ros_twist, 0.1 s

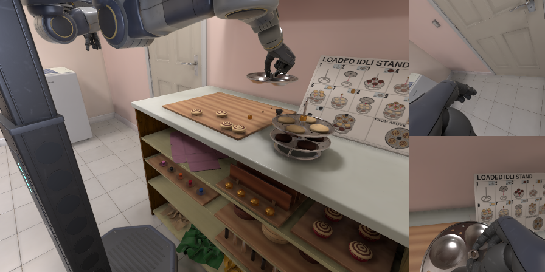R 525 -394 1099, 32 39 -86, 77 -64 0, 6, tips 15 32 124, 16 61 125, 7 45 63, -10 43 56, -22 42 51. L 335 504 1167, 0 0 -100, -79 -61 0, 96, tips 15 12 123, 21 -106 124, 4 -106 125, -13 -107 122, -28 -104 102. Base. Camera -237 -687 1230, 70 56 -44, 62 -78 -1

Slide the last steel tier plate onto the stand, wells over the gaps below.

right_twist: {linear: {x: -0.129, y: -0.207, z: 0.023}, angular: {x: 0.00, y: 0.00, z: -0.20}}
right_gripper: {position: 0.000}
right_thumb: {thumb_x: 0.000, thumb_y: 0.000, thumb_z: 0.000}
right_index: {index_x: 0.000, index_y: 0.000, index_z: 0.000}
right_middle: {middle_x: 0.000, middle_y: 0.000, middle_z: 0.000}
right_ring: {ring_x: 0.000, ring_y: 0.000, ring_z: 0.000}
right_little: {little_x: 0.000, little_y: 0.000, little_z: 0.000}
left_twist: {linear: {x: 0.000, y: 0.000, z: 0.000}, angular: {x: 0.00, y: 0.00, z: 0.00}}
left_gripper: {position: 0.096}
left_thumb: {thumb_x: 0.000, thumb_y: 0.000, thumb_z: 0.000}
left_index: {index_x: 0.000, index_y: 0.000, index_z: 0.000}
left_middle: {middle_x: 0.000, middle_y: 0.000, middle_z: 0.000}
left_ring: {ring_x: 0.000, ring_y: 0.000, ring_z: 0.000}
left_little: {little_x: 0.000, little_y: 0.000, little_z: 0.000}
cmd_vel: {linear: {x: 0.000, y: 0.000}, angular: {z: 0.00}}
